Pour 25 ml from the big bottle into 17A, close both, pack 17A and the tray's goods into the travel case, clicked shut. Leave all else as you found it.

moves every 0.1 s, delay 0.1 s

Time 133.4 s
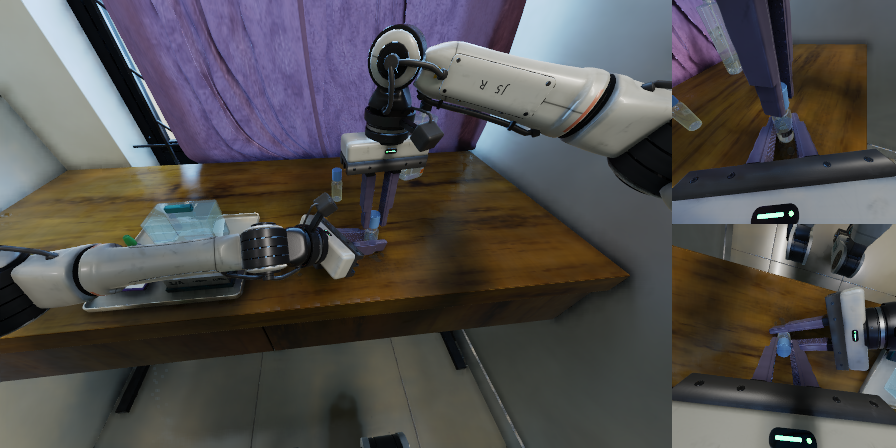C541 R520577335500600500402500479024e587523304 L524592339571547552559500419027e404557284 E494542

R500503500
hold
hold
R500501500500511500500
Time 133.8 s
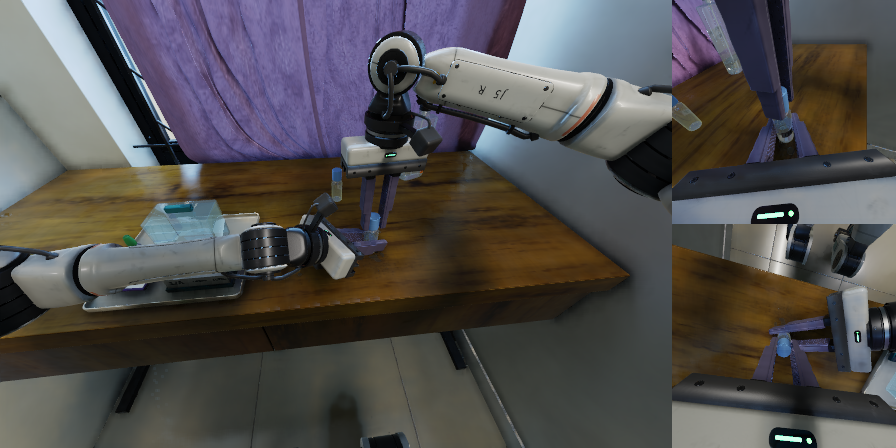C541 R520578335500600500402500479024e587524304 L524592339571547552559500419027e404557284 E494542

R500501500500523500500
R500501500500535500500
R500501500500545500500
R500501500500549500500
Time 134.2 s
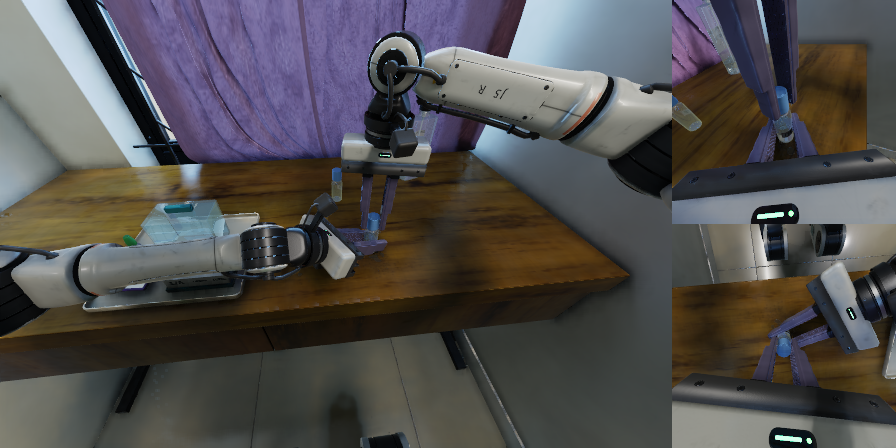C541 R520578335500600500402500520024e587523304 L524592339571547552559500419027e404557284 E494542

R501501500500550500500e501493498
R501501500500550500500
R501501500500550500500
R501501500500550500500
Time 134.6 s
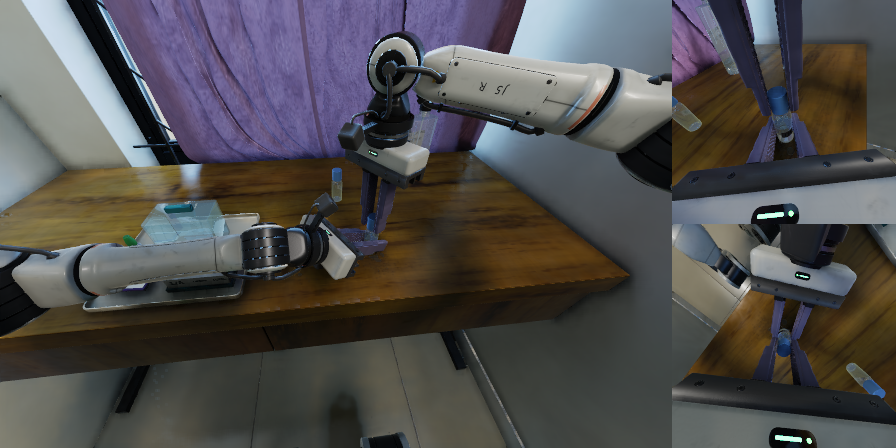C541 R520578335500600500444500583024e587521303 L525592339571547552559500419027e404557284 E494542

R501501500500550500500
R501501499500550500500
R501501499500550500500e500493498
R501501499500550500500
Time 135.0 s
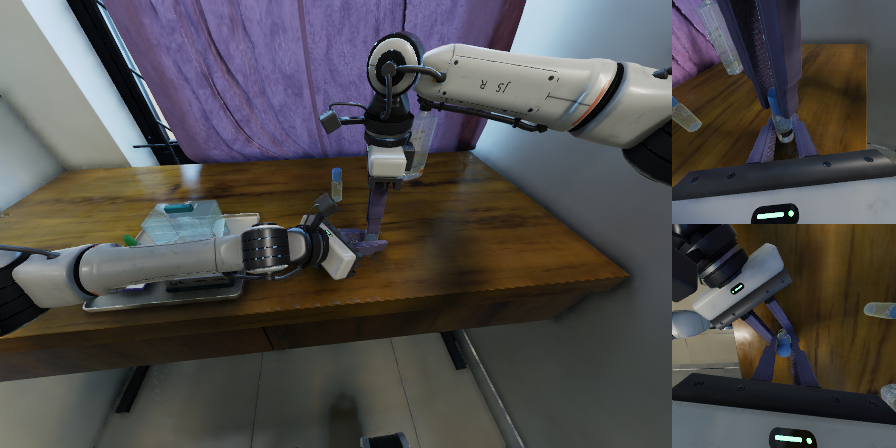C541 R520578335500600500517500599024e587519303 L525592339571547552559500419027e404557284 E494542

R501501499500548500500
R500501499500539500500
R500501499500528500515
R500501499500515500500
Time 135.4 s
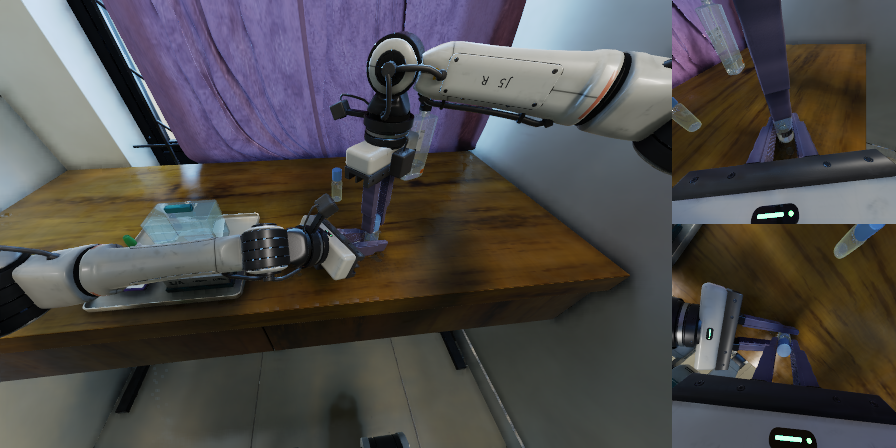C542 R519579330500600500573500568024e586517297 L524592333571547552559500419027e403557278 E494542

hold
R500500500
R500499500500498500500
R500499500500489500500
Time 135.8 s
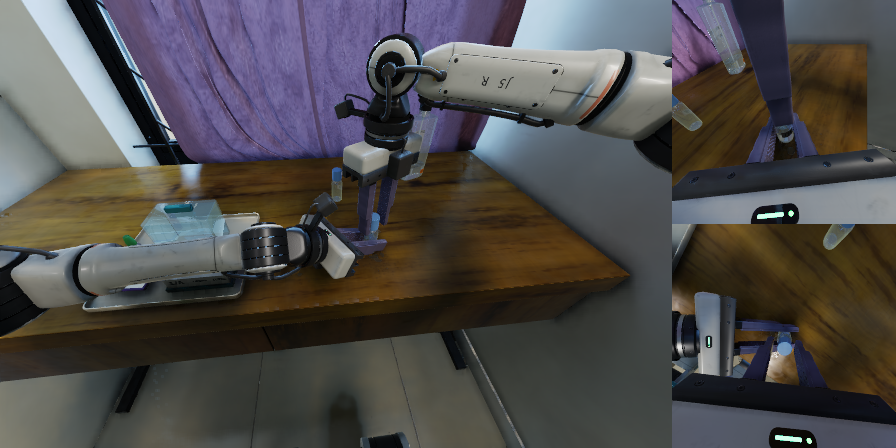C541 R520578335500600500578500563039e587516302 L524592339571547552559500420027e404557284 E494542

R500500500500477500500
R500500500500463500500e500503501
R500500501500453500500
R500500501500449500500
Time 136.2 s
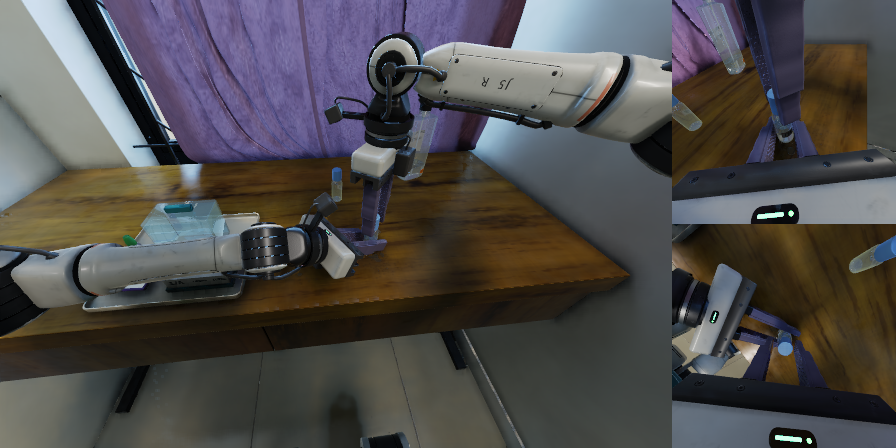C542 R519579329500600500545500590039e586518297 L523592334571547552560500420027e403557278 E494542

R500500500500448500500
R500500499500448500500e500503501
R500501500500448500500
R500500500500447500500
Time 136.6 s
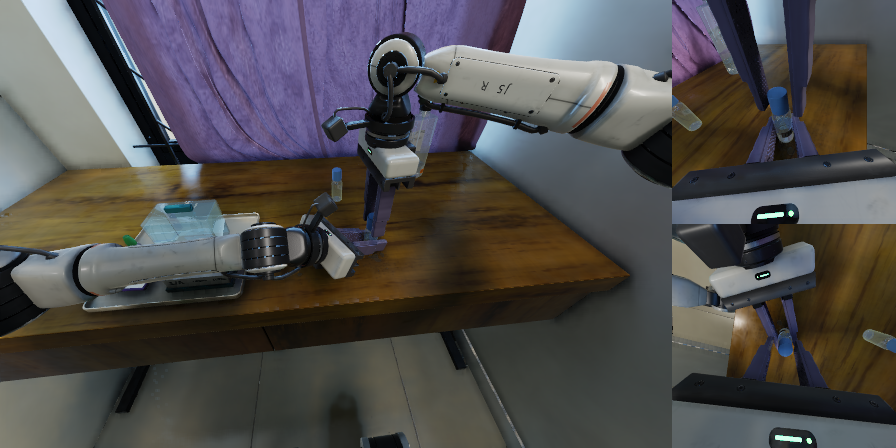C542 R519579329500600500467500594039e586520297 L523592333571547552559500420027e403557278 E494542

R500500500500447499500
R500500500500448499500
R499500500500448500500
R500500500500448500500e501502500
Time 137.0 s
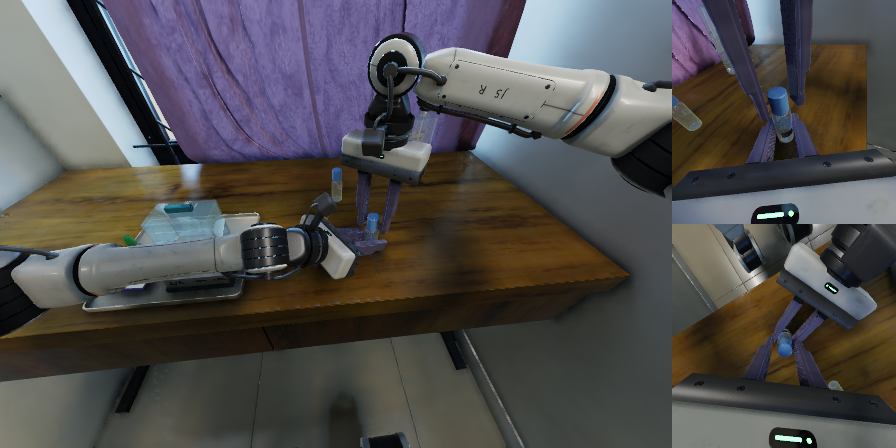C541 R520578335500600500405500532039e587523304 L524592339571547552559500419027e404557284 E494542

R500500500500448500500
R500500500500448500500
R500500500500450499500
R500500500500459499500
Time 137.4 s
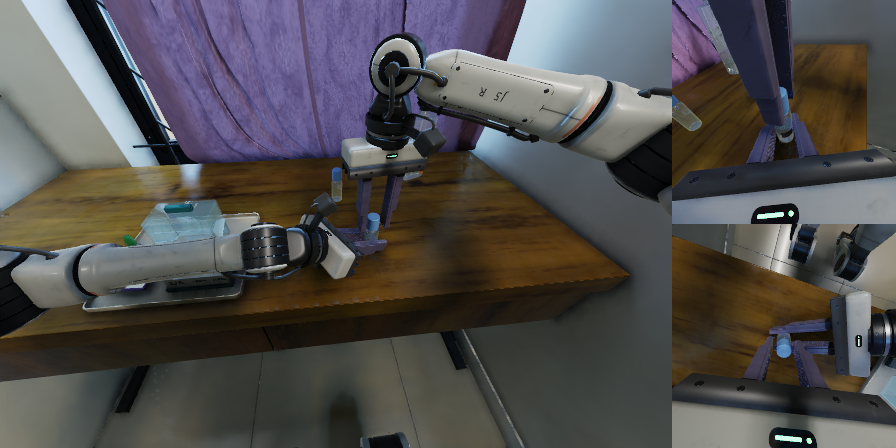C541 R520578335499600500407499464039e587524304 L524592339571547552559500419027e404557284 E494542

R500500500500471500500
R500500500500484500500
R500500500
hold
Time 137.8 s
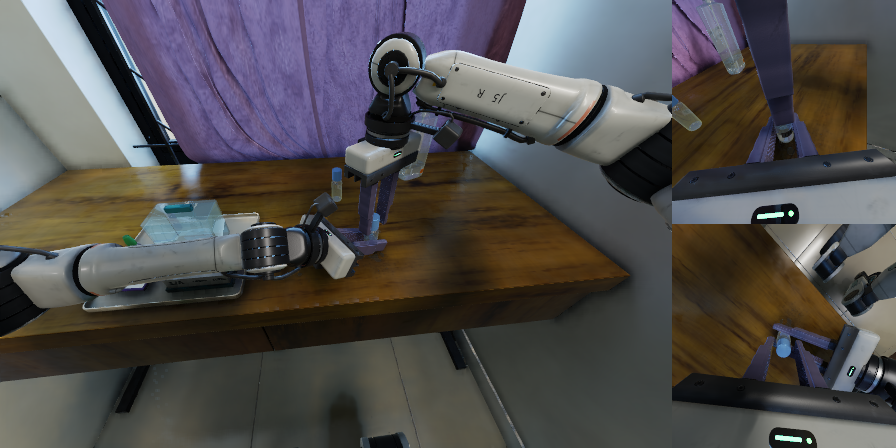C542 R519579329500600500427500432039e586526299 L523592333571547552559500420027e403557278 E494542

R500500500500501500461
hold
hold
hold
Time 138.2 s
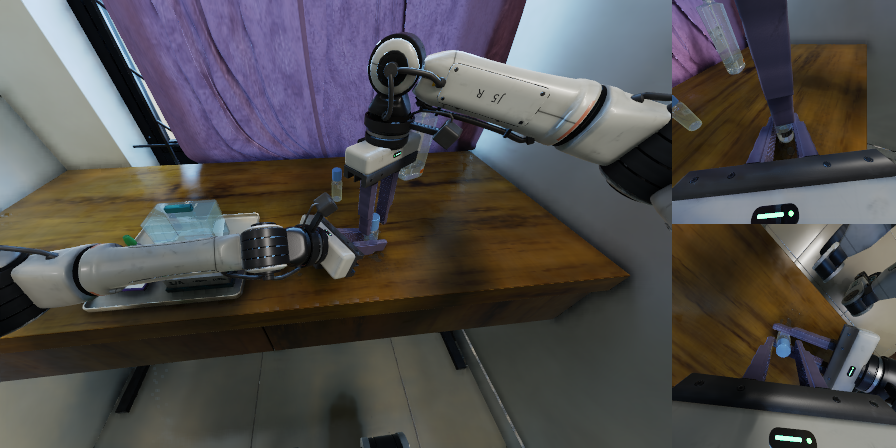C541 R520578335500600500426500433030e587525304 L524592339571547552559500419027e404557284 E494542

hold
hold
hold
hold
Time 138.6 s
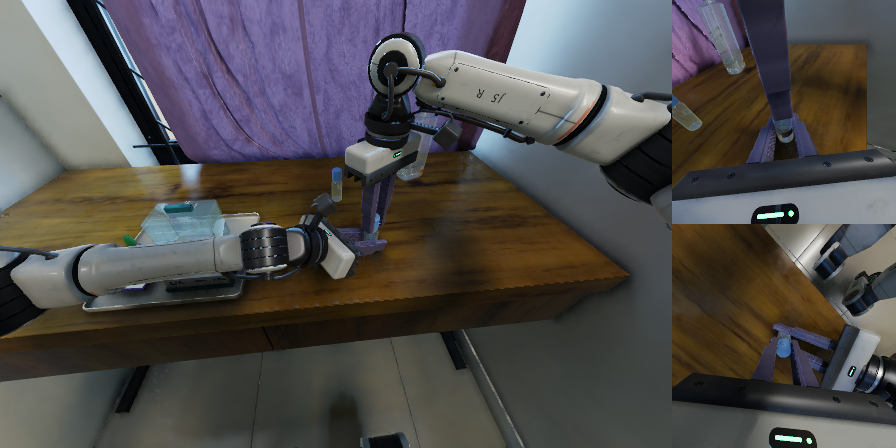C541 R520578335500600500426500433024e587525304 L524592339571547552559500419027e404557284 E494542

R500500500500510500500
R500500500500523500500
R500500500500536500500e500495499
R500500500500546500500
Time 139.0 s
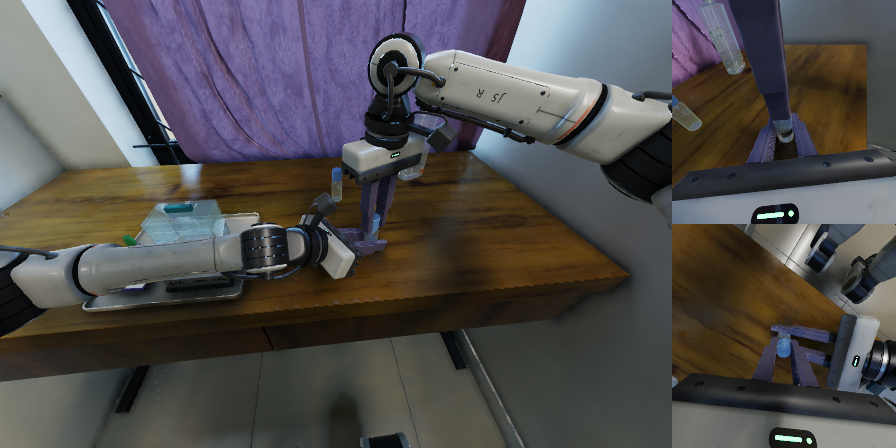C541 R520578335500600500412500453024e587525304 L524592339571547552559500419027e404557284 E494542

R500500500500550501500
R500500500500551501500
R500500500500551500500
R500501500500551500500e501493498
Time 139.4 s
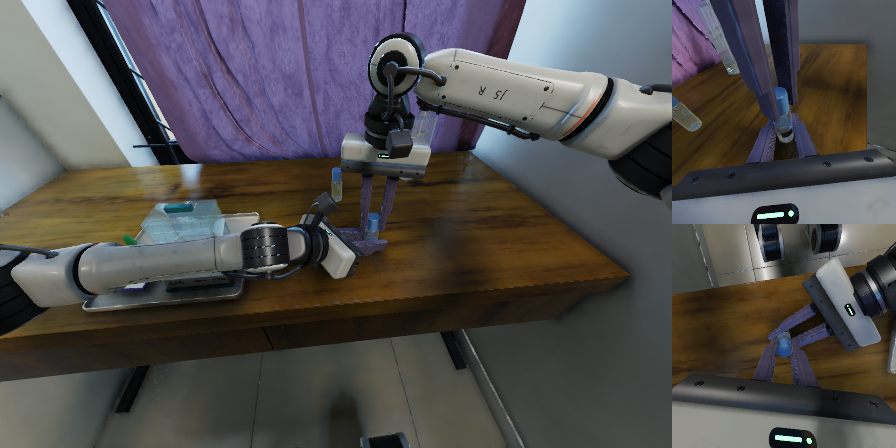C542 R518579329500600500407500536024e586523298 L523592333571547552559500420027e403557278 E494542

R500501500500551500500
R501500500500551500500
R501500500500551500500
R501500500500551500500
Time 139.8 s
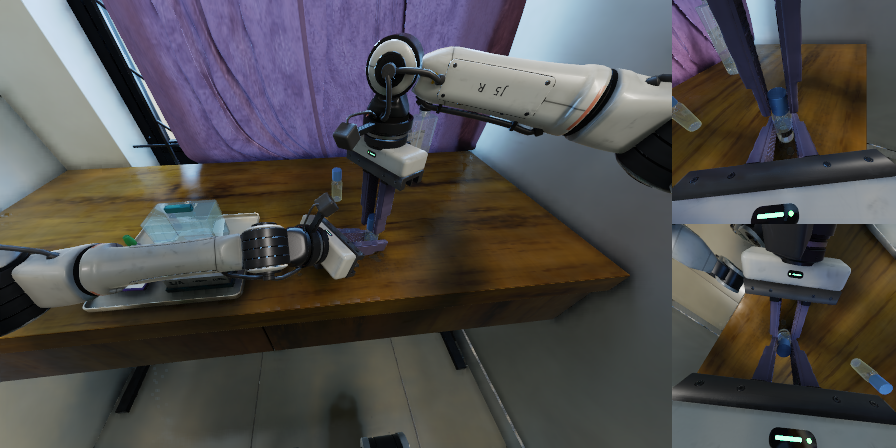C541 R520578335500600500451500587024e587521303 L525592339571547552559500419027e404557284 E494542

R501500500500551500500
R501500500500551500500e501491497
R501500500500551500500
R501500499500551500500
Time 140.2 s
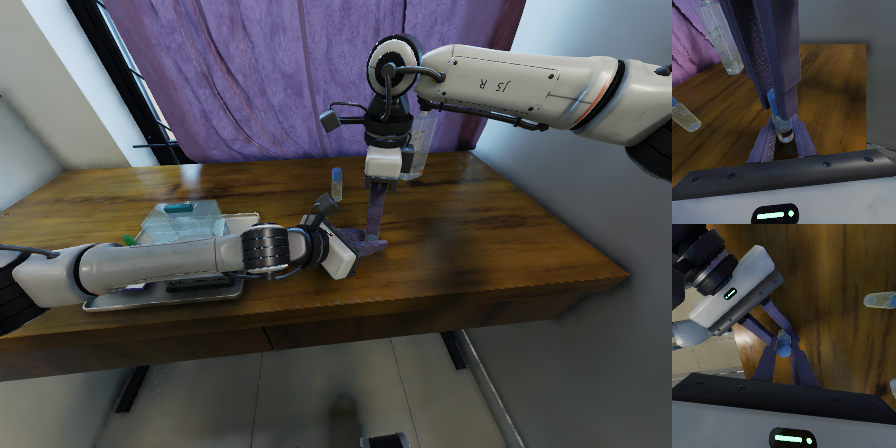C542 R519579330500600500536500593024e586518297 L524592333571547552559500419027e403557278 E494542

R500500499500551500500
R500500499500551500500
R500500499500550500500
R500500499500550500500
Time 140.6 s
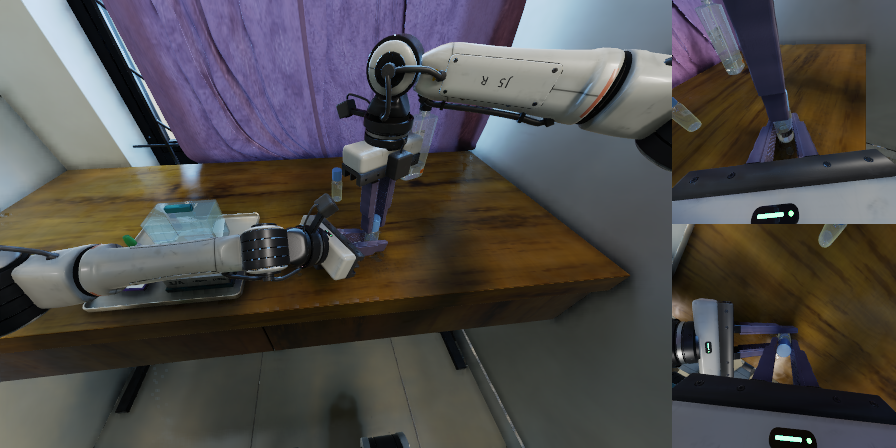C541 R520579336500600500587500550024e587516302 L525592339571547552559500419027e404557284 E494542

R500500499500551500500
R500500499500551500500e499491497
R500500499500551500500
R500500499500550500500
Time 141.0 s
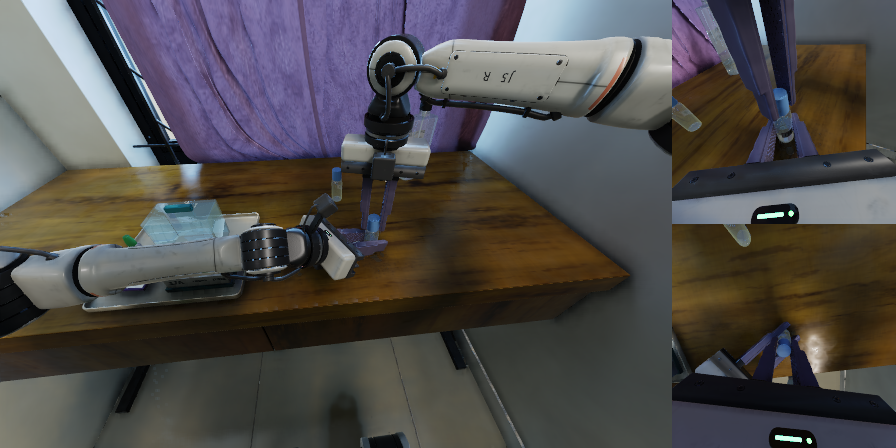C542 R519579330500600500597500474024e585514295 L523592333571547552559500419027e403557278 E494542

R500500499500547500500
R500500499500543500500
R499500499500534500500
R499500499500526500500
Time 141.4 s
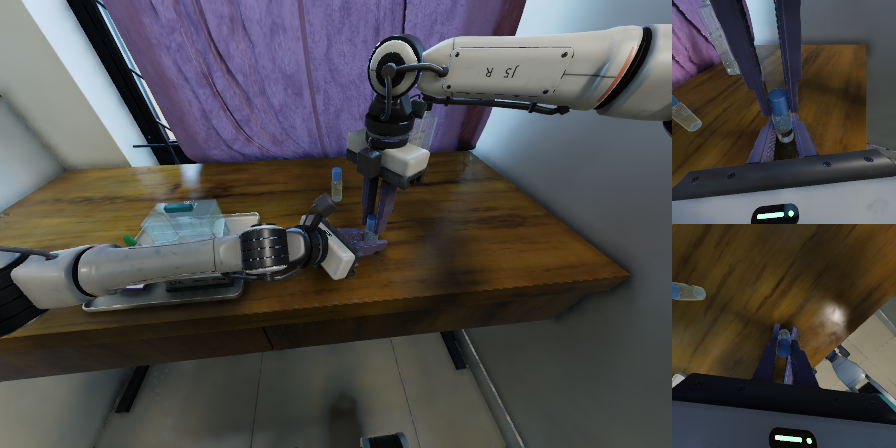C541 R520579336500600500558500419024e586510300 L525592339571547552559500419027e404557284 E494542

R499500499500522500500
R500500499500520500500
R499500499500520500500e499494498
R500500500500500500500 L500500500500500500500
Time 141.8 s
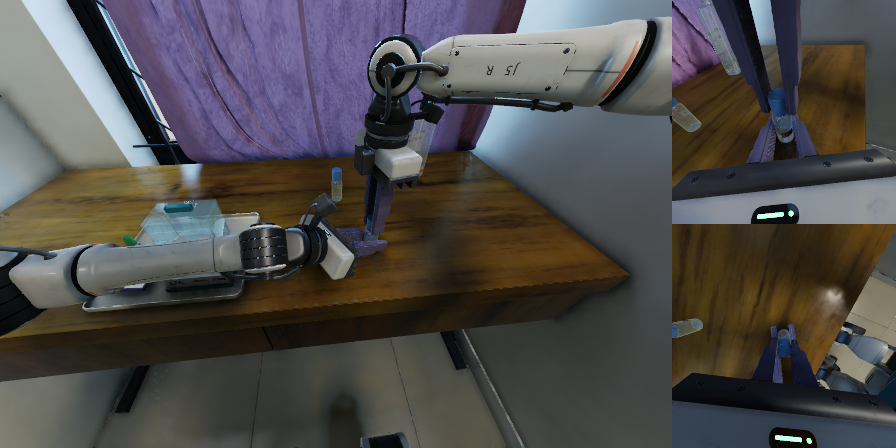C541 R520579335500600500529500404024e586509300 L525592339572547551558500419027e404557284 E494542

hold
hold
hold
hold
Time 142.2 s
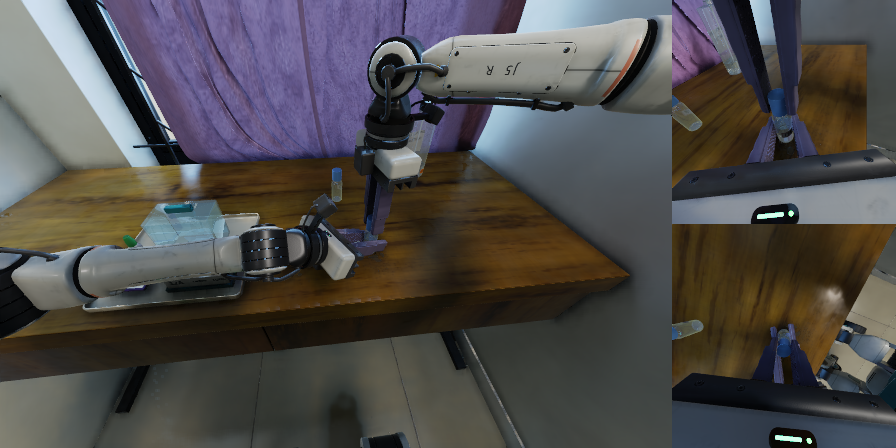C542 R519579330500600500532500405024e585509294 L523592333571547553560500420027e403558278 E494542

hold
L500500499500501500533
hold
hold
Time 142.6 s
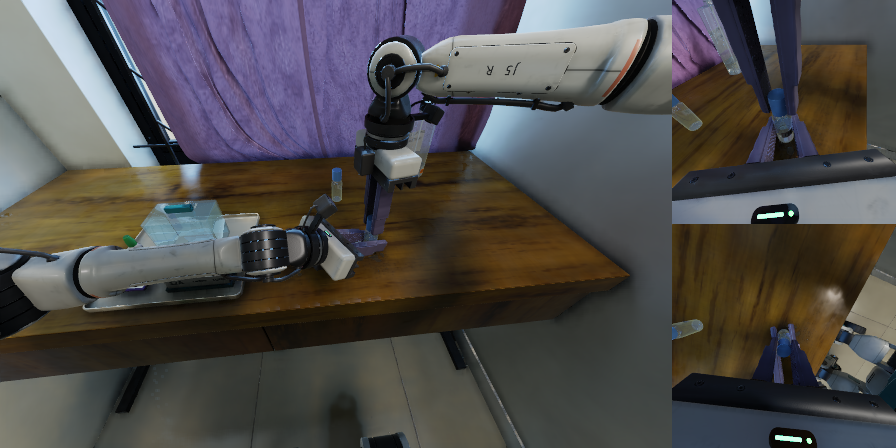C541 R520579335500600500532500405024e586509299 L524592339571546553560500420027e404558284 E494542

hold
hold
L500500500500501500500
hold
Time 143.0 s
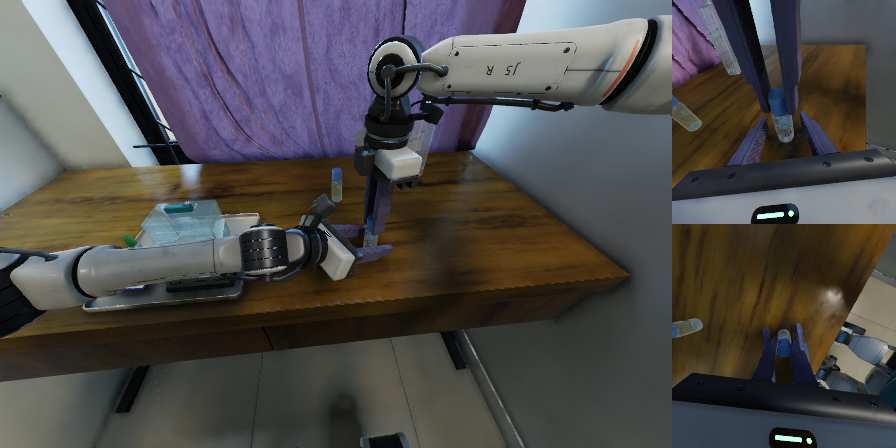C541 R520579335500600500533500406024e586509299 L524592339572546552559500419060e404557284 E494542

hold
hold
hold
hold
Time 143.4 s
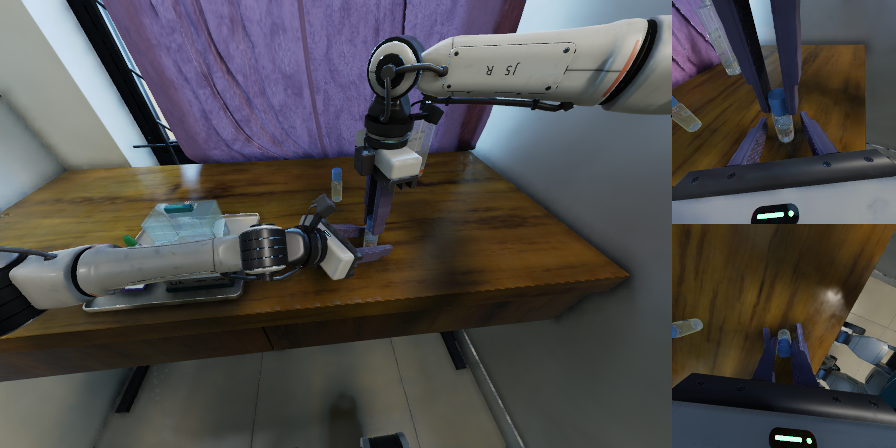C541 R520579335500600500533500406024e586509299 L524592339572547552558500419060e404557284 E494542

hold
hold
hold
hold
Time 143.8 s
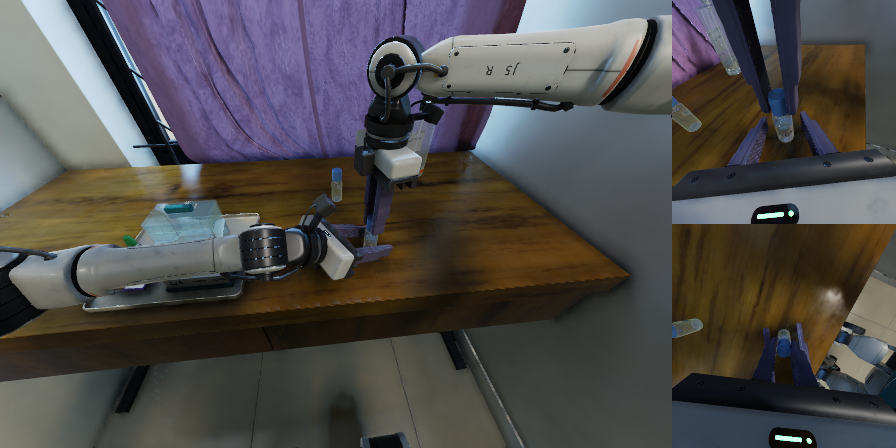C541 R520579335500600500533500406024e586509299 L524592339572547552558500419060e404557284 E494542

hold
hold
hold
hold
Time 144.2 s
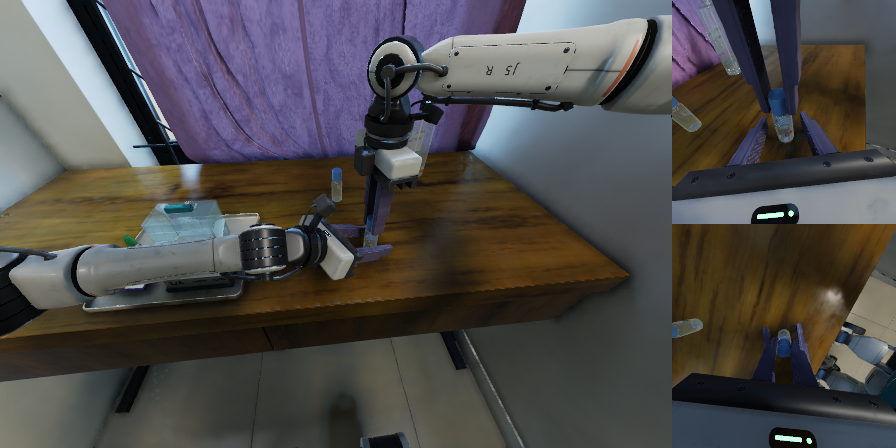C541 R520579335500600500533500406024e586509299 L524592339572547552558500419060e404557284 E494542

hold
hold
hold
hold
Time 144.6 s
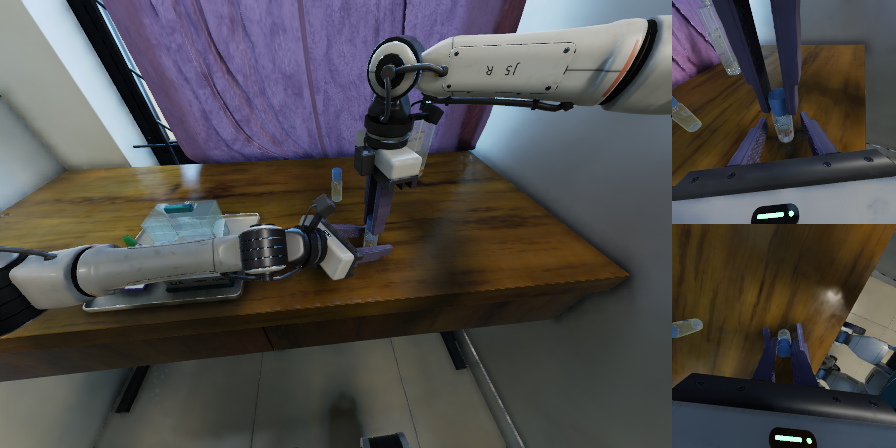C541 R520579335500600500533500406024e586509299 L524592339572547552558500419060e404557284 E494542

hold
hold
hold
hold
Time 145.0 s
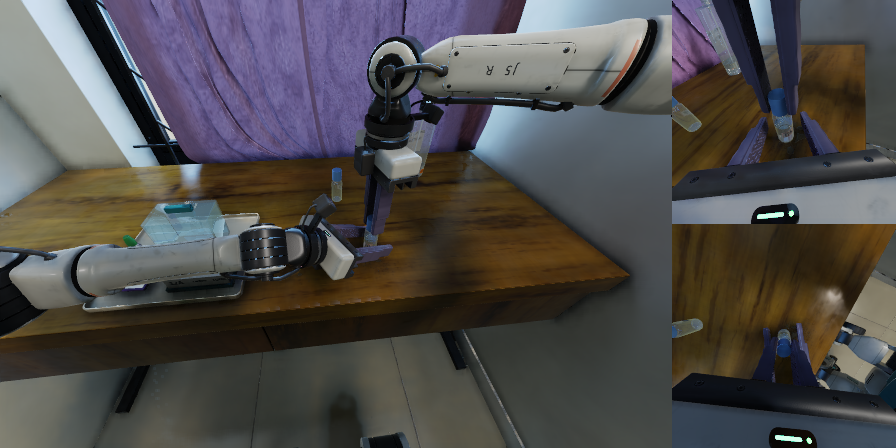C541 R520579335500600500533500406024e586509299 L524592339572547552558500419060e404557284 E494542

hold
hold
hold
hold
